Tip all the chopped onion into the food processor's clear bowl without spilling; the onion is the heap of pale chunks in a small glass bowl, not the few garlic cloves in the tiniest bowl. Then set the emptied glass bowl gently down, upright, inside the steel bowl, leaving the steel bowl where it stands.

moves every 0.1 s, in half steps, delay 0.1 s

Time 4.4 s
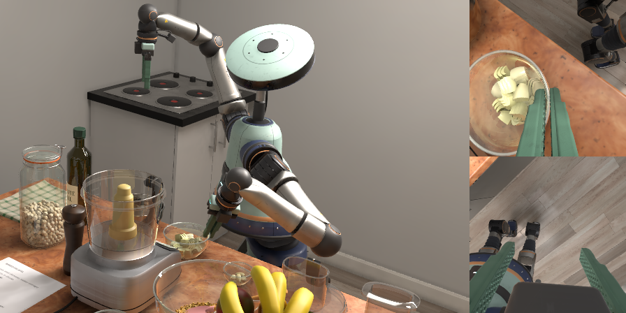C521 R439653797500600500479500598080e491622836 L500722666472588537595522520005e578706639

L501452503501498503500
L503432507501494503500
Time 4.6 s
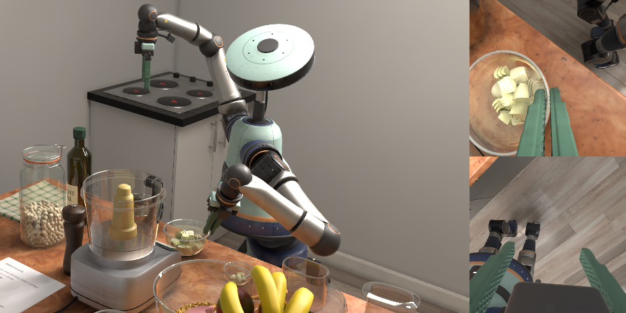C521 R439653797500600500479500598080e491622836 L500719667472588537595522520005e577705638

L505410511499490502500e459470475
L504398515500486500500e452462470
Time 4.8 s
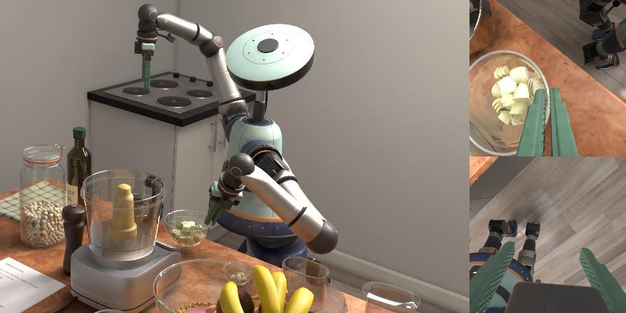C521 R439653797500600500479500598080e491622836 L501710667470588536595522523005e575702636

L502394516502482501500e449450473
L502394516501480503500
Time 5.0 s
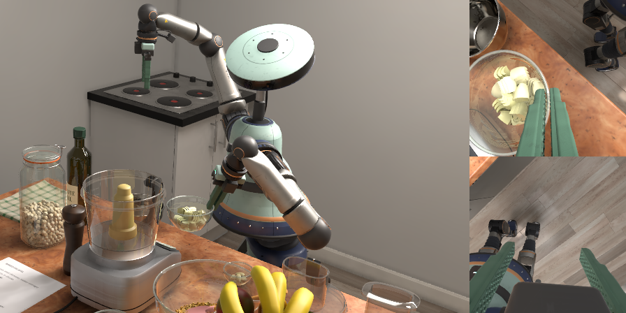C521 R439653797500600500479500598080e491622836 L501699669469589534593522529005e569698633

L499390516503478502500
L496392514506476502500
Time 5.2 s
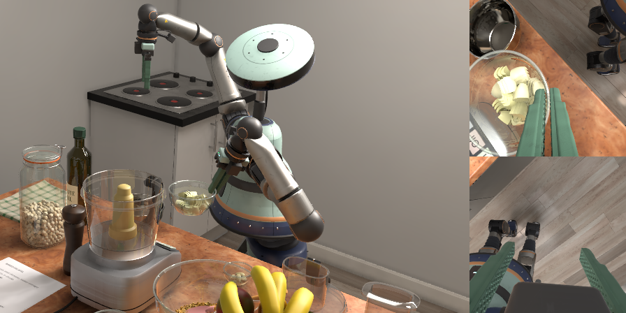C521 R439653797500600500479500598080e491622836 L501687671466589532591522536005e563691630

L491392511508474503500
L484394506511472502500
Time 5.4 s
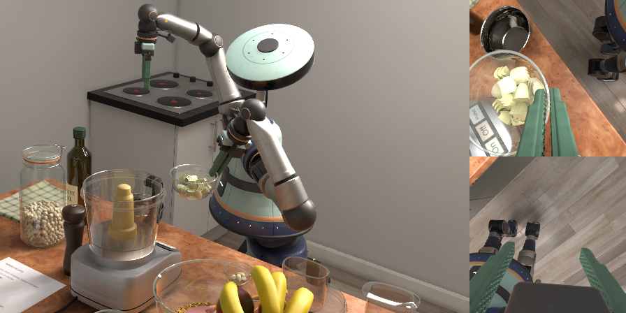C521 R439653797500600500479500598080e491622836 L501675672463588531587521545005e557683629

L476396503513470502500
L466398497517468504500
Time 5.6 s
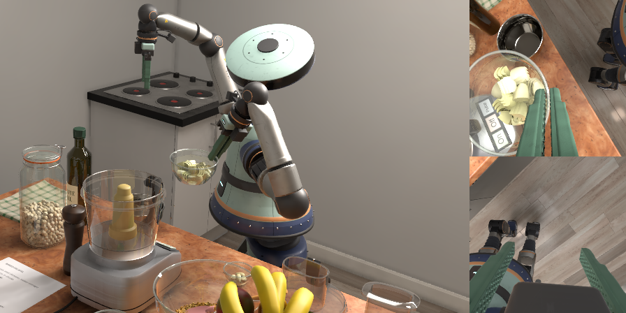C521 R439653797500600500479500598080e491622836 L499667672461587530583519553005e552675629

L458412487517468507500e487442515
L452424478517468507500
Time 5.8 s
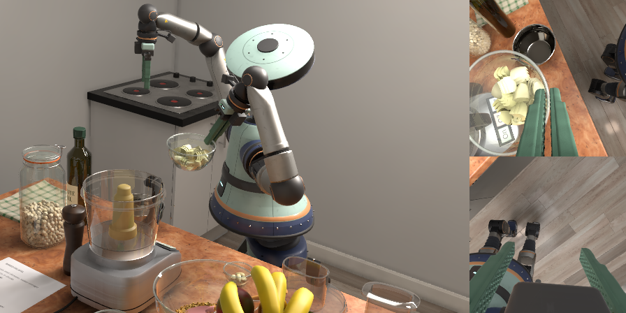C521 R439653797500600500479500598080e491622836 L495653672456584530574515566005e548667630

L442434468520468509500
L434446463522470510500
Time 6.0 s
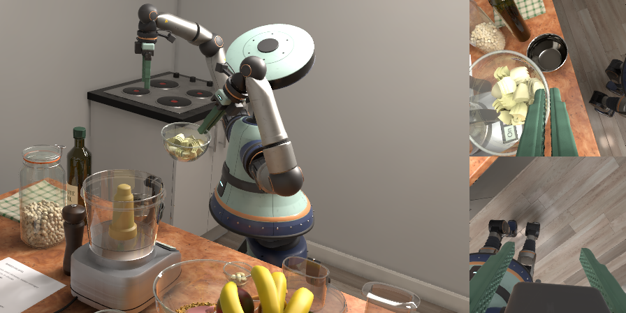C521 R439653797500600500479500598080e491622836 L489645669450581530564511576005e546661632

L427460451521470512500
L421470445521472512500
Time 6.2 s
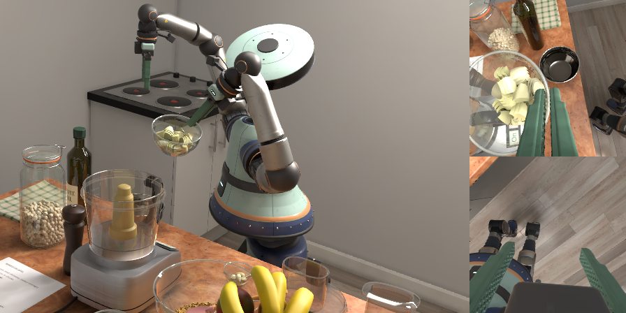C521 R439653797500600500479500598080e491622836 L481640664444577531555506583005e544658633

L416478439522474515500
L412486434520476516500e489504498
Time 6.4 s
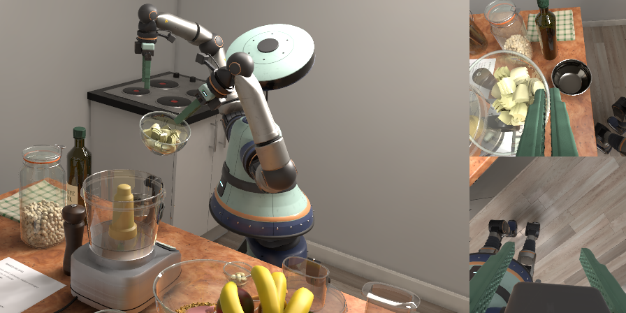C521 R439653797500600500479500598080e491622836 L472637658438571531546501589005e542658633

L414494430519480515500e489506498
L415498429519482515500e484508499
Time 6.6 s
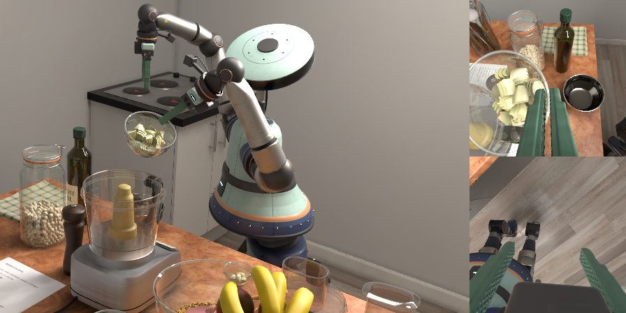C521 R439653797500600500479500598080e491622836 L463635650431565531538496592005e541658633

L419502431518486517500e484510499
L425504435515488517500
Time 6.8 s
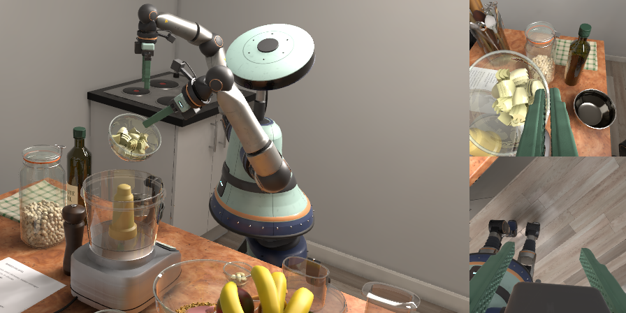C521 R439653797500600500479500598080e491622836 L453636642426559531532491594005e538659633

L446502452511492512500
L465500469506496509500
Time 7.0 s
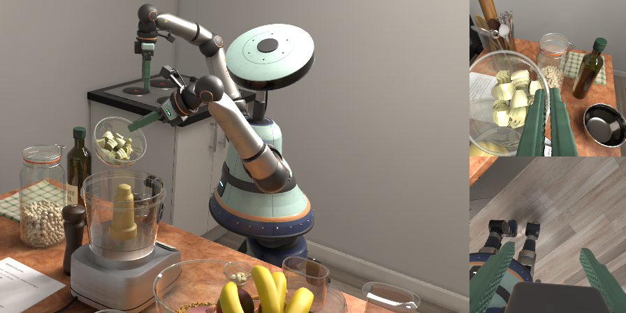C521 R439653797500600500479500598080e491622836 L446636635422553531529487595005e536659633

L485498487501498506500
hold
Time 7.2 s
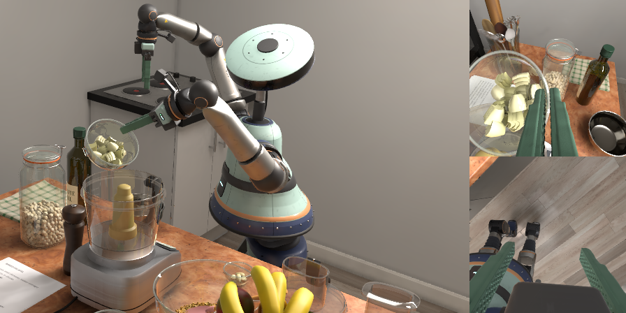C521 R439653797500600500479500598080e491622836 L443636633420551532528485595005e534659633

hold
hold
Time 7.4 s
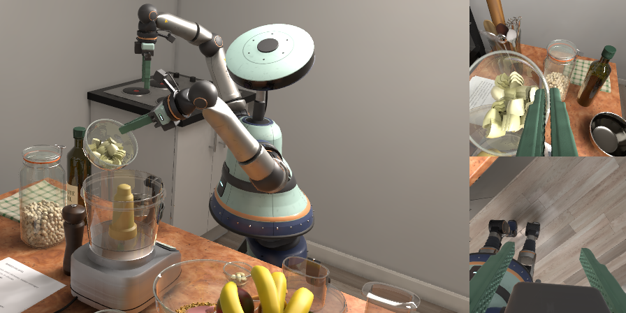C521 R439653797500600500479500598080e491622836 L443636633420551531528485595005e534659633

hold
hold
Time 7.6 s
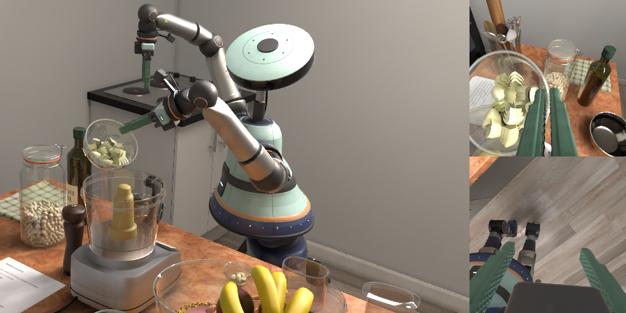C521 R439653797500600500479500598080e491622836 L443636633420551531528486595005e534659633

hold
hold
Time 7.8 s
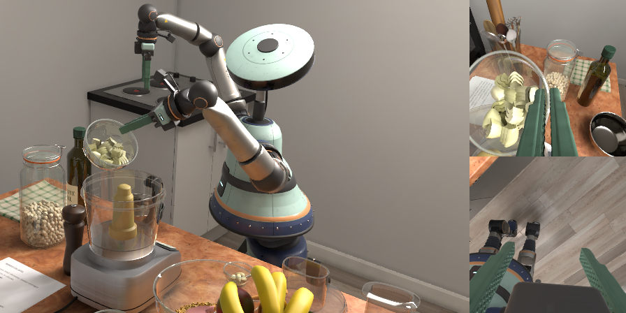C521 R439653797500600500479500598080e491622836 L443636633420551531528486595005e534659633

hold
hold
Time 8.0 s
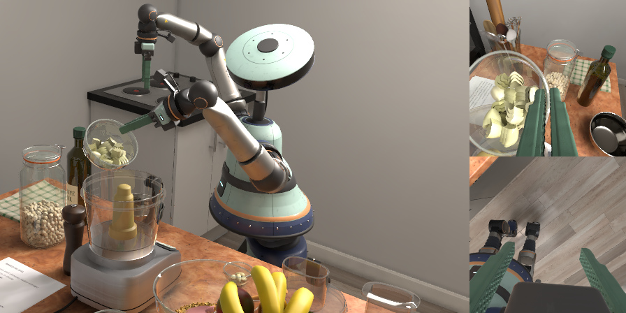C521 R439653797500600500479500598080e491622836 L443636633420551531528486595005e534659633

hold
hold
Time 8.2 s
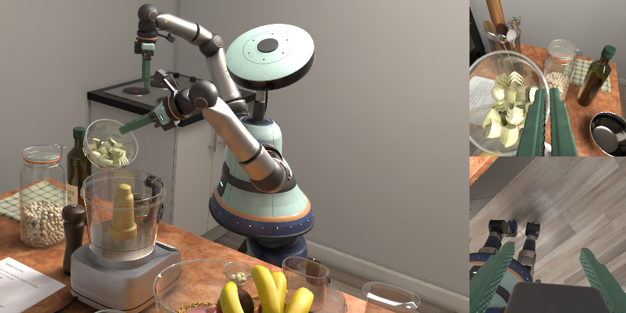C521 R439653797500600500479500598080e491622836 L443636633420551531528486595005e534659633

L505496496504500508500
L509494489511500512500
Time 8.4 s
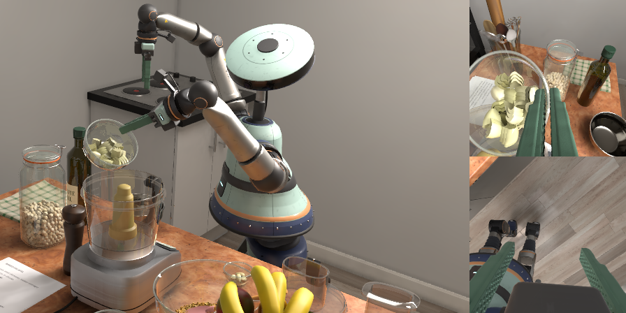C521 R439653797500600500479500598080e491622836 L443636633420551531528486595005e534659633

L516494480518500517500
L520492477522500522500
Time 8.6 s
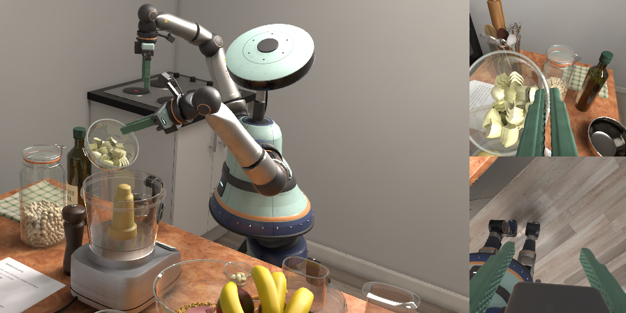C521 R439653797500600500479500598080e491622836 L444636631417544534529481594005e536662632

L522492474525500524500
L523492472525500524500
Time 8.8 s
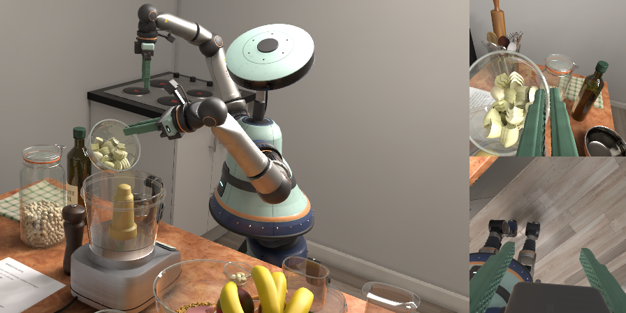C521 R439653797500600500479500598080e491622836 L446635628414534538531475592005e539666630

L522492474523500523500
L521492476523500523500
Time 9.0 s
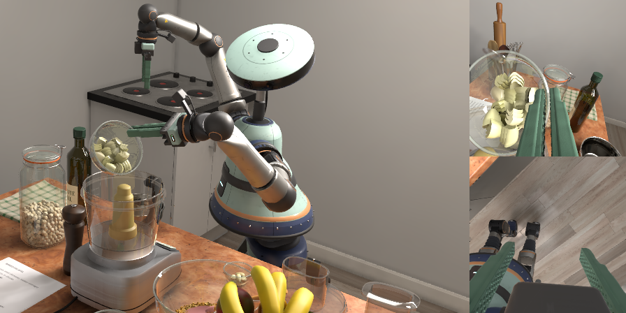C521 R439653797500600500479500598080e491622836 L448635626412525540532471590005e543671629

L520492477523500523500
L521494480525500524500
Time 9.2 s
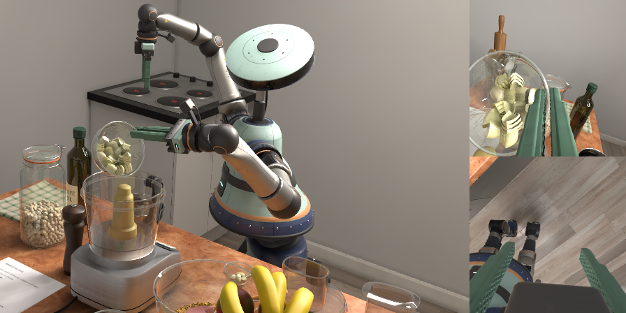C521 R439653797500600500479500598080e491622836 L451634622410511542536464586005e546675628

L519494482525500524500
L519494482523502523500
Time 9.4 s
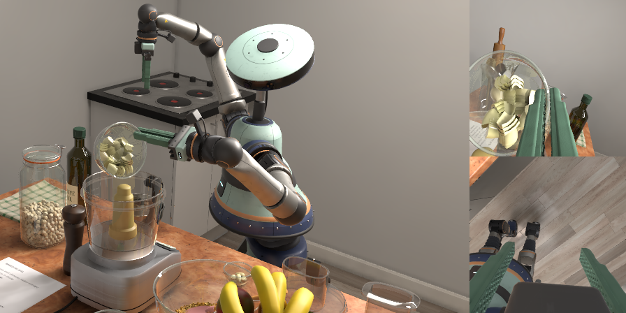C521 R439653797500600500479500598080e491622836 L453633620409502542538460583005e550679628

L521494480525502524500
L519496479525500524500
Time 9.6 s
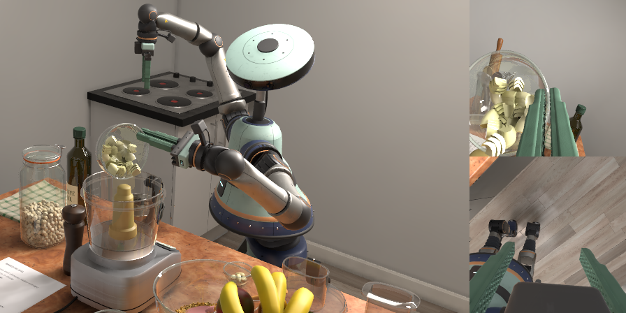C521 R439653797500600500479500598080e491622836 L455633618410490543542456579005e554682628

L519494482525500524500
L519494482525500524500
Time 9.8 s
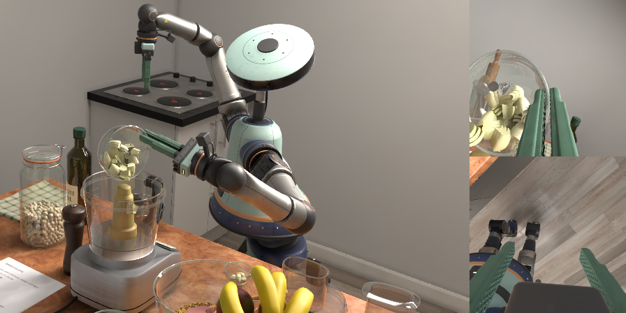C521 R439653797500600500479500598080e491622836 L457633615412475540547452574005e557685629

L519494482525500524500
L521494480525500524500
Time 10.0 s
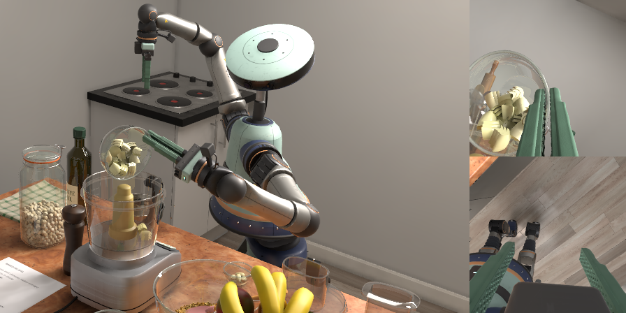C521 R439653797500600500479500598080e491622836 L459632613414464537551449569005e560687629

L521496480525502524500
L519496482525502524500
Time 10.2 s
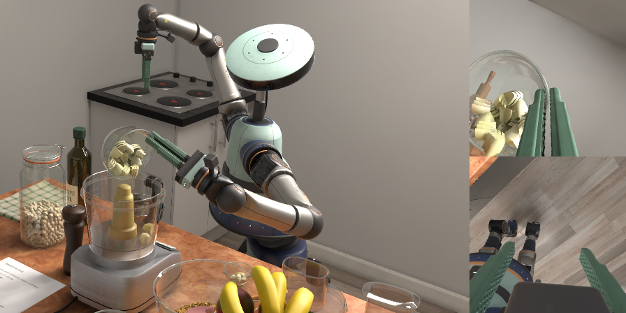C521 R439653797500600500479500598080e491622836 L462632611418454533556447564005e563689630

L519496482525500524500
L518496483522500522500
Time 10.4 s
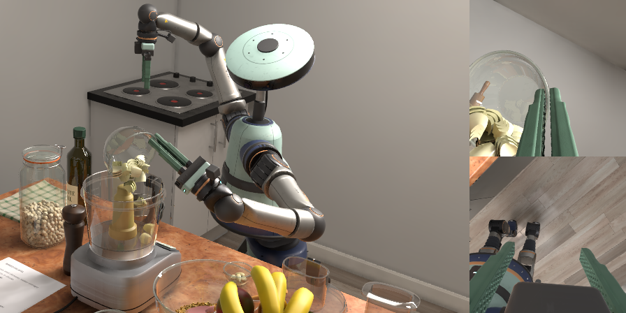C521 R439653797500600500479500598080e491622836 L464632608422444528560446559005e564691630

L513496487516500516500
L508498491512500511500
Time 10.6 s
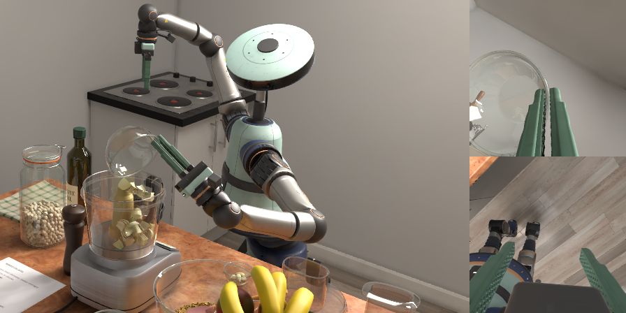C521 R439653797500600500479500598080e491622836 L465632606427436523564446555005e566692631

hold
L501498498
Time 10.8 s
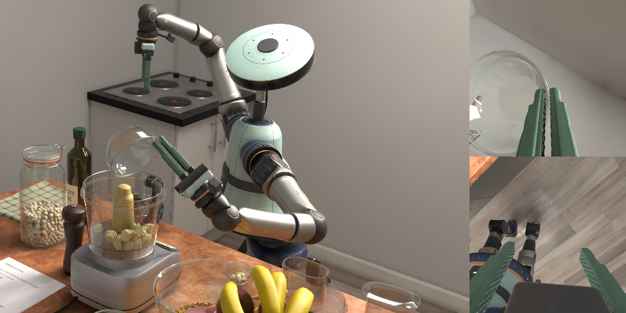C521 R439653797500600500479500598080e491622836 L466632606428434521565446553005e566693631

hold
L502498501501500503500
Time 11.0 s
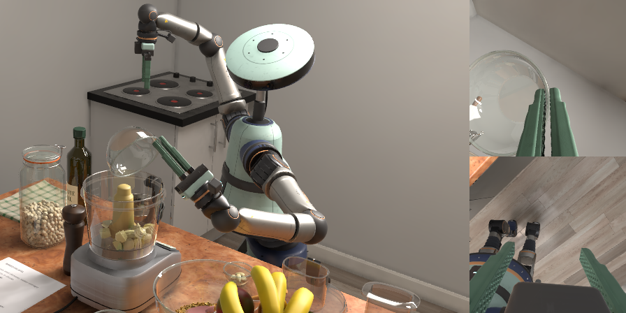C521 R439653797500600500479500598080e491622836 L466632605428434521565446553005e566693631

Le496508499
hold
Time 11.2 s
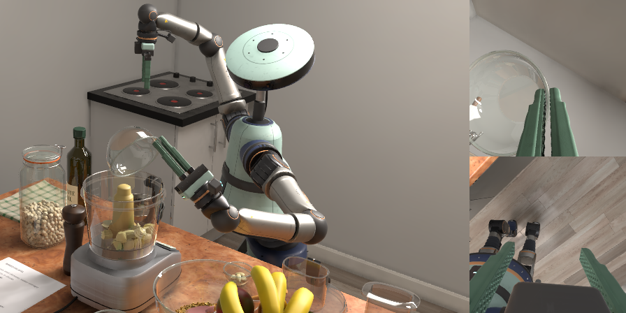C521 R439653797500600500479500598080e491622836 L466632606429433521566446553005e566693631

L500498500
hold
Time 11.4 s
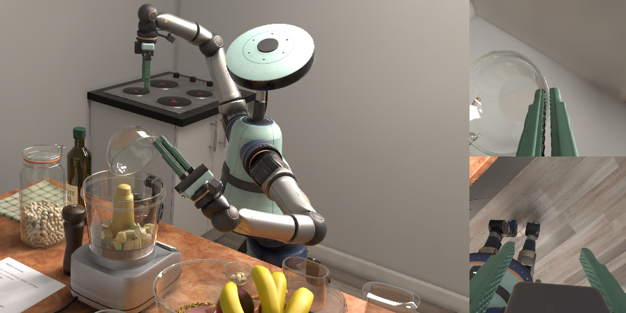C521 R439653797500600500479500598080e491622836 L466632606429433521566446553005e566694631

L501498503
L498496518495500497500
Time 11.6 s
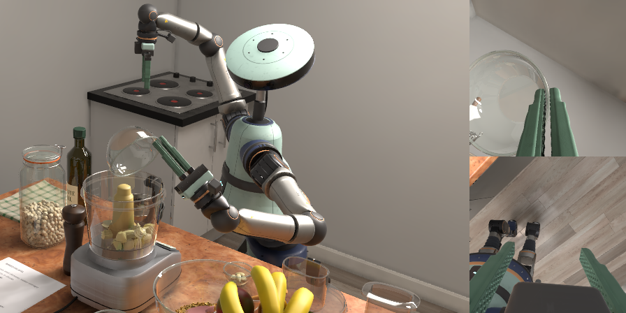C521 R439653797500600500479500598080e491622836 L466632606429433521566446553005e566694631

L494494537490500493500
L490492568483502486500
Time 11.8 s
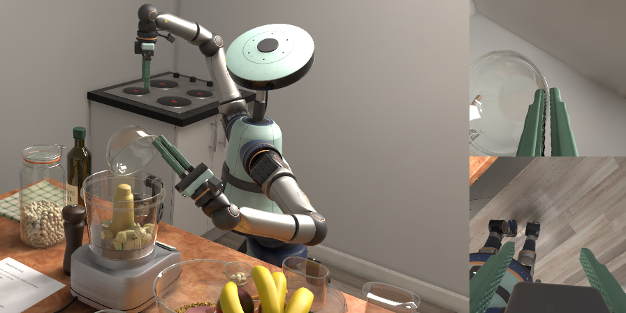C521 R439653797500600500479500598080e491622836 L466632608427435522564446554005e566694631

L487490595475502480500
L485492608471502475500
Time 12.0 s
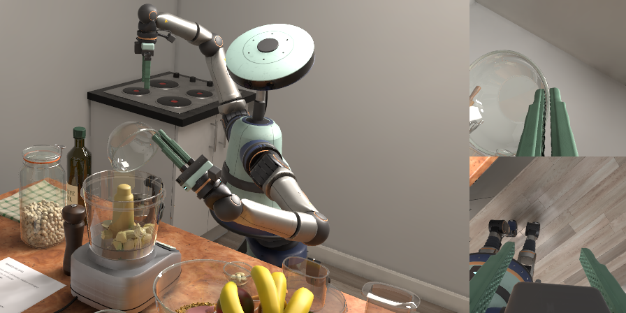C521 R439653797500600500479500598080e491622836 L464631616423442527561446558005e568694632

L483494614469504474500
L485498613469506474500
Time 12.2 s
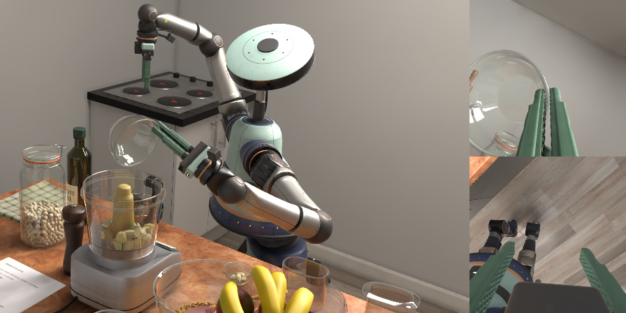C521 R439653797500600500479500598080e491622836 L463630629418453534556447563005e570693632

L484500617465508474500
L485502615465510474500e471476490
